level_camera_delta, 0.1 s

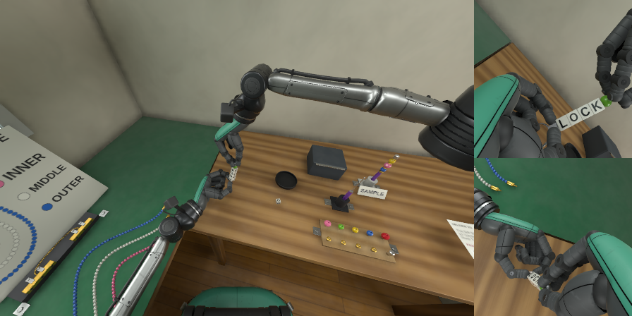R -6 336 309, 25 94 -25, -84 33 43, 1, tips 16 37 124, 24 51 126, 6 55 125, -10 43 56, -22 42 51. L -13 423 305, 97 0 26, 26 -1 -97, 0, tips 18 -36 106, 19 -55 108, 7 -44 66, -10 -42 58, -21 -41 53. Base. Head 0 38. Camera 1280, 0 72 69, 100 0 0

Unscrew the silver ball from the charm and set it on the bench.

R500501499507447502499t499512496i499495498m500495497r500499500l500500500 L500500500t501495497i500504499m500500499r500500499l500500500
